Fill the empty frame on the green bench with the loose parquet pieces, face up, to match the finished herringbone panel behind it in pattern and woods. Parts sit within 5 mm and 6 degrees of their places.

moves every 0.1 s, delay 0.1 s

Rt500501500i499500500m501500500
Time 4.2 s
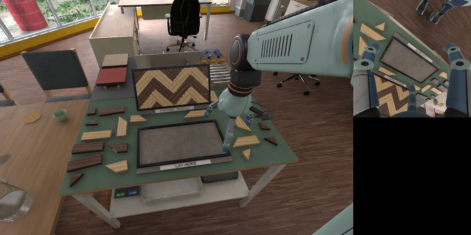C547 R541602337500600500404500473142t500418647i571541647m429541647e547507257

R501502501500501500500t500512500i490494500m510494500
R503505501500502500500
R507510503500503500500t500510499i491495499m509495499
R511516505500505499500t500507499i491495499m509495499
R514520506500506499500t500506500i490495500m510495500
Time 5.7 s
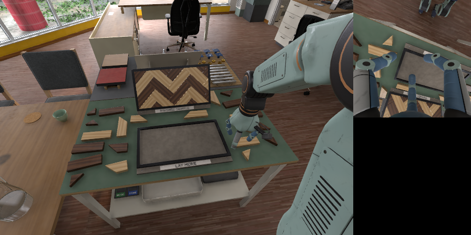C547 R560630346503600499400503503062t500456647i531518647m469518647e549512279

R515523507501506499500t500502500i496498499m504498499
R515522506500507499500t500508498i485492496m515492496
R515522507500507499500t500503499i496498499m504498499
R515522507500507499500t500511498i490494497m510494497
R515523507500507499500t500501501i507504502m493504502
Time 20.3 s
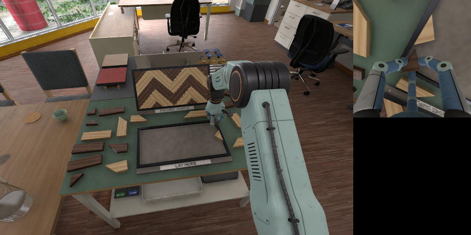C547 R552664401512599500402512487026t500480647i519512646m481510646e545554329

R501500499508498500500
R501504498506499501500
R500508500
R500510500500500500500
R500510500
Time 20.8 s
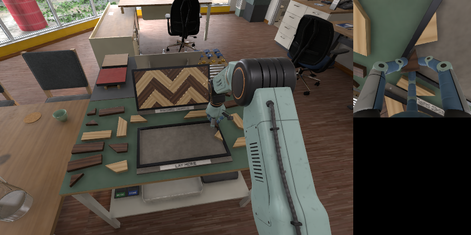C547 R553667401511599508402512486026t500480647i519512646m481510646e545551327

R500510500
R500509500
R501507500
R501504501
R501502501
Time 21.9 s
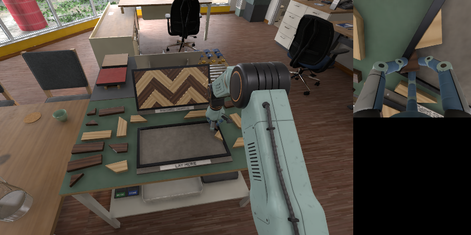C547 R553672401511599508402512486026t500480647i519512646m481510646e546555329

Rt500498500i502501500m498501500
Rt500496500i504502500m496502500
Rt500496500i504502500
Rt500495500i502501500m498501500
Rt500497500
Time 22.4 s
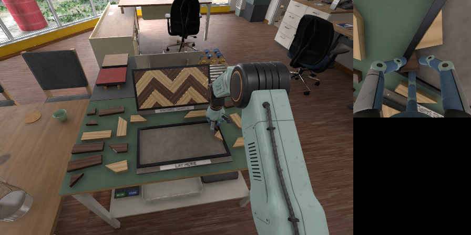C547 R553672401511599508402512486034t500477647i523513646m478512646e546555329

hold
R501500501
R504500501
R503498500
R500495500
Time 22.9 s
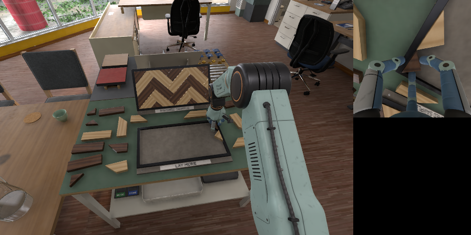C547 R554672401511599508402512486037t500474647i523514646m478513647e546555329

R498491500
R498487500
R499486499m500501500
R499488500
R500492500
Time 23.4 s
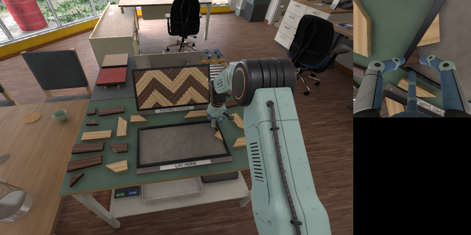C547 R554666401511599508402512486037t500474647i523514646m478513647e546552327

R500497500
R500499500
hold
hold
R508498500500505500500t500494500i505502500m494503500
R519495500500512500500
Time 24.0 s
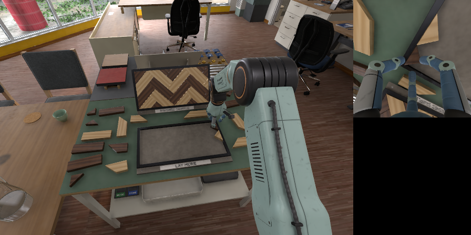C547 R554664401511599508402512487037t500474647i523514646m478514647e546551326

R534491501500522501500i504502500
R548490501500531502500m498501500
R556494500500535502500
R559499500500536502500
R561500501500537502500
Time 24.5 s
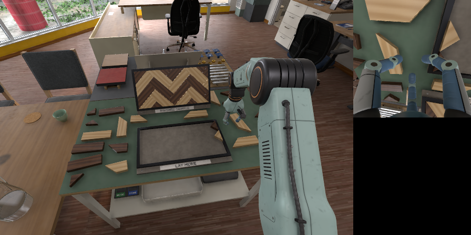C547 R577660401511599502408510537048t500468647i528516647m472516647e556552327

R560500501500536501500
R560501500500536501500
R560503500501536501500
R555510500501534501500
R548518500501531500500
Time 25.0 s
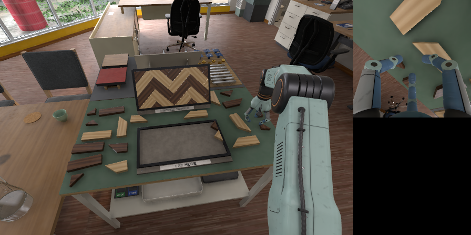C547 R607661401507600496447507584048t500468647i528516647m472516647e574563329

R534518500501522500500
R520513500501513500500
R509506500501506499500
R503502500
R500500501500500500500
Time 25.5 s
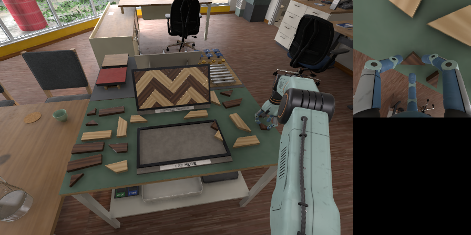C547 R623668400505600495481506598048t500468647i528516647m472516647e584575330

hold
R500500500
hold
hold
hold
R500505500t500506500i496498500m504497500
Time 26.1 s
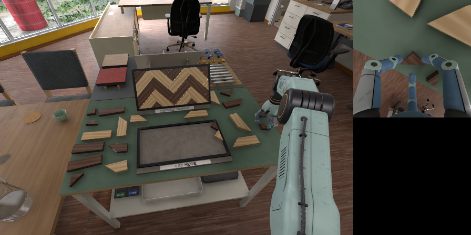C547 R623668400505600495481506598048t500468647i528516647m472516647e584576331

R500510500500499499500
R499512500t500506500i496498500m504497500
R499511499t500506500i496498500m505498500
R500508500t500506500i496498500m505498500
R500505500t500506500i496498500m505498500
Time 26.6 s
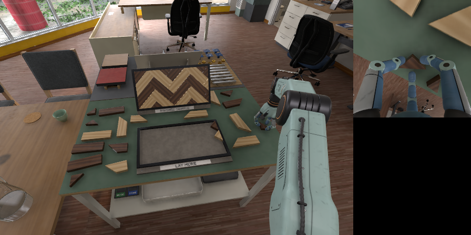C547 R623672400506600495480506598038t500474647i524514647m476513647e584578331

R500503500t500506500i496498500m504497500
Rt500506500i496497500m504497500
Rt500501500i496497500m500499500
Rt500504498i496498498m505497498
R500499500t500505497i495497497m506496497
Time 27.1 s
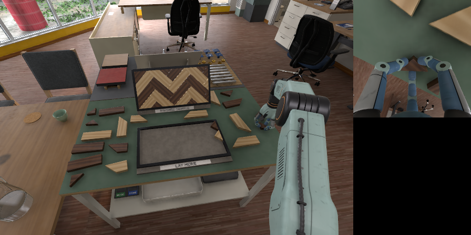C547 R623674400506600495480506598027t500481648i519511647m480511647e584579331

R500492500t500504498i496498498
R499484500
R491476500500497500500m505497498
R480471501499492501500
R463472503497486501500
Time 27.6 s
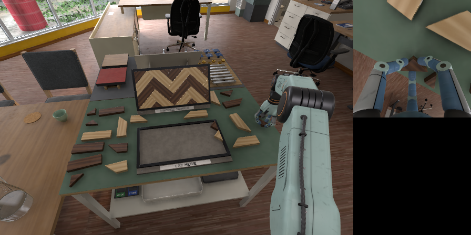C547 R620666400506600495476506597026t500482647i519511647m481511647e583574330

R447480504495480500500
R438489504495478500500
R434495504495477500500
R434498504494477500500
R433499504494476499500
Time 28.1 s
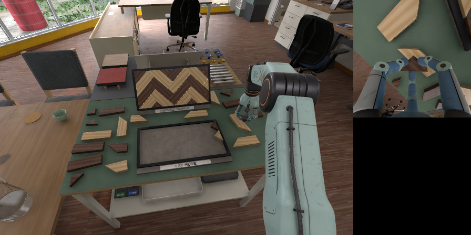C547 R590658402509599490442514580026t500482647i519511647m481511647e567563331

R432499504495477499500
R434500503495478499500t500504498
R440505503496479498500
R446511503496480498500i495498498
R461512502497485499500
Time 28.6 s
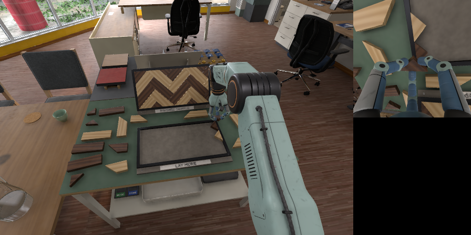C547 R555660405517597486414522547026t500482647i519511647m481511647e547564333

R477509501499491500500
R490504501500496500500
hold
R500500500
hold
hold
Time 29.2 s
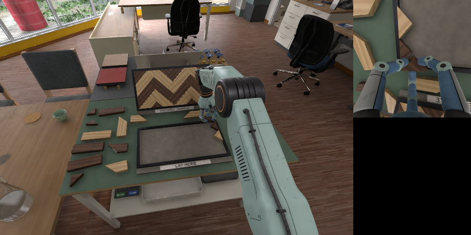C547 R546663405520597486410524536025t500482646i519511647m481511647e540568334

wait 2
R501503500500500501500
R502507500501501502500
R502509500
R501509500
R500510500
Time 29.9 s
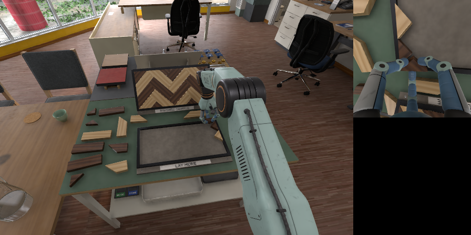C547 R546666405518597487410522537025t500482646i519511647m481511647e540568335

R500510500
R501507501
R502504501
R503502501
R503502502
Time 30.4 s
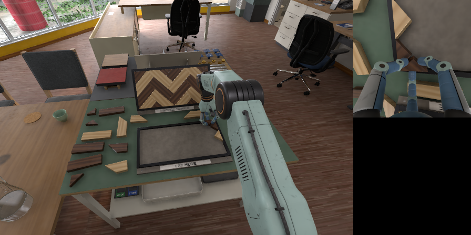C547 R547669405518597487410522537025t500482646i519511647m481511647e541571336

hold
hold
Rt500503499m506496497
hold
Rt500502499i496498498m504497498
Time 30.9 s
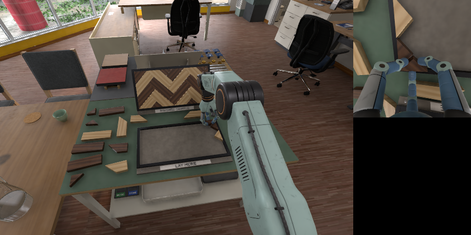C547 R547670406518597487410522537025t500482647i519511647m481511647e541572336

Rt500501500i499499500m501499500
R500499500t500499500i501501500m499501500
Rt500497500i503502500m497502500
Rt500495500i505503500m496503500
Rt500494500m496502500
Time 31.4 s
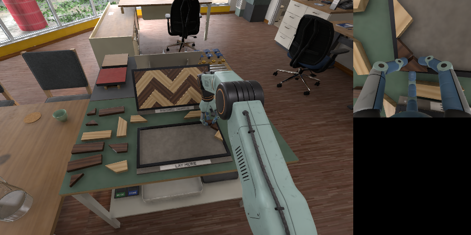C547 R547670406518597487410522537029t500480647i520512647m479512647e541572336

Ri501500500m499501500
hold
Rm501499500
R500498500
R500494500
R500489500
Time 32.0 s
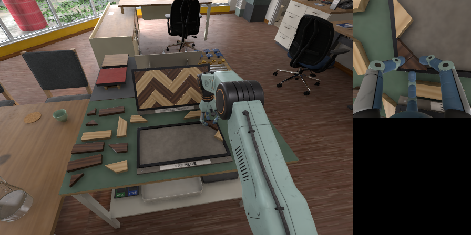C547 R547670406518597487410522537037t500474647i523513647m477514647e541571336

R500485500
R500486499
R500489499
R500494500
hold
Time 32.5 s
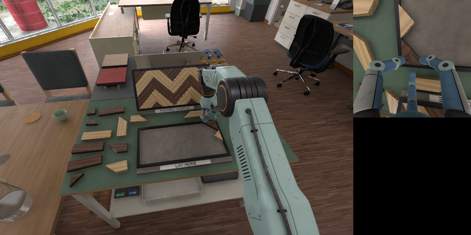C547 R547663406518598487410522537036t500474647i523513647m477513647e541567334

hold
R505500501500507500500t500494500i504503500m495503500
R511498501500517501500t500483500i515509500m485509500
R520496503501530502500t500474500i522513500m478513500
R528495504503541502500
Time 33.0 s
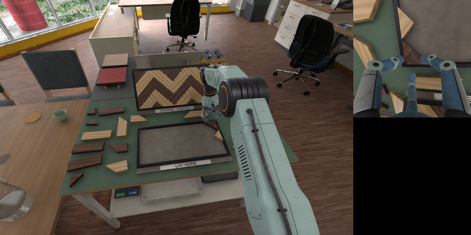C547 R550662406516598485415521548048t500467647i527516647m473516647e543569335

R532498504503546501500m489506499
R534500503503548501500
R535500504504549500500i502501500
R535500504504550500500
R534501504504550499500
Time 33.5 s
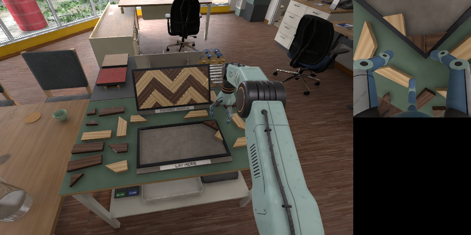C547 R566661408500599484481515597089t500447647i545526647m455526646e556572336

R534502504504550498500
R534503504503549498500
R533506503502548497500
R530512503502546497500
R527516503501542497500
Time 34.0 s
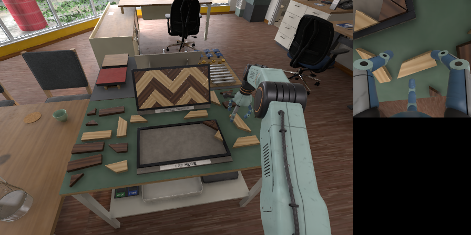C547 R585662410493600494568509573089t500447647i546526647m454526646e568572334

R519514502501531497500
R511509502501519498500
R504503501500509499500
hold
R500500500
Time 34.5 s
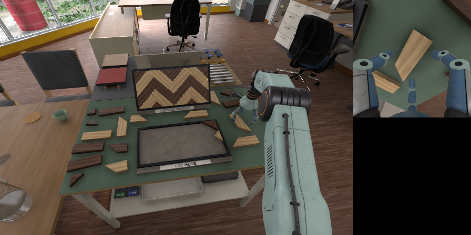C547 R594668411495600498595506530089t500447647i546526647m454526646e572576335

hold
hold
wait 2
R500505500t500505500i496498500m505497500
R500510500
R500512501500499499500i496498500
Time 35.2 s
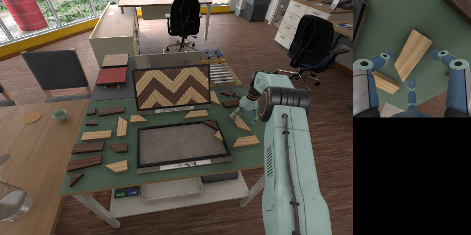C547 R594670411495600498595505530085t500449647i544526647m456525646e572576335

R500512500t500505500i496497500m504497500
R500510500t500505500i496497500m504498500
R500505500t500505500i496497500m504498500
R500502500t500505500i496498500m504498500
Rt500505500i495498500m504498500
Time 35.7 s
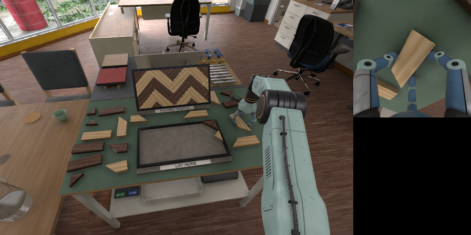C547 R594674411496600498595504531071t500456647i538522647m462522646e572580336

Rt500500499i495498500m504498500
Ri496497500m500499500
Ri496497500m499500500
Ri496497500
Rt500501500i499499499m501499500
Rt500505500i496497499m506496499
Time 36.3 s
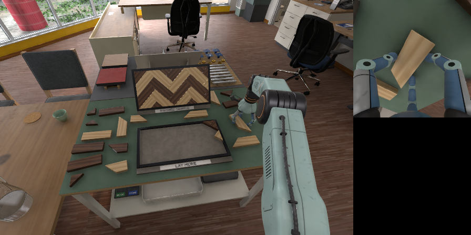C547 R594674411496600498595504531066t500456646i533520647m464521647e572580336

hold
Ri496497499
Rt500505499i497496499
Rm502497500
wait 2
R500492500
R499484500500499500500
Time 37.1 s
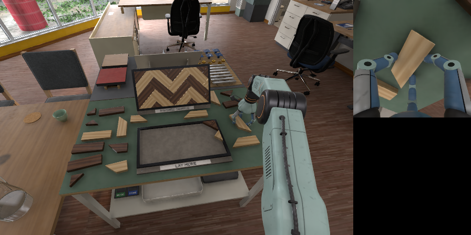C547 R594674411496600498595504531061t500457646i531519646m468519646e572580336

R496477499500493501500
R493475498500485501500i499495499m501496499
R487478496499473501500
R481484494498461501500
R477489493498455502500
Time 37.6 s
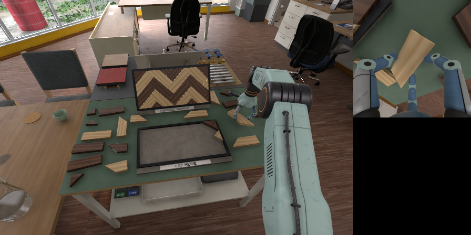C547 R589663410495600496580506560061t500457646i531518646m468519646e570572334

R476493493498454502500
R476496492498454501500i499497500m500497500
R475498492497453500500
R475500493497454500500
R475500493497454500500
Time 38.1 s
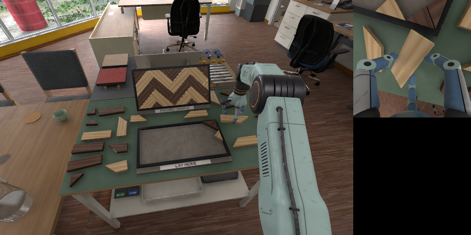C547 R577660406499600491513510599062t500457646i531518646m468519646e562565333

R475499492497454500500
R475499491497453499500
R475499492498453498500
R475500492498453498500
R474499492498453498500
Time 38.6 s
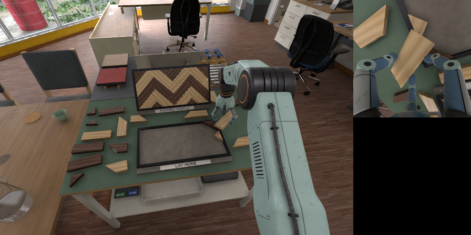C547 R564660402510599490432514572062t500457646i531518647m468519646e552559331

R475499491498453498500
R475499491499453498500
R475500491500453498500
R475502491500453498500
R476504491500454498500
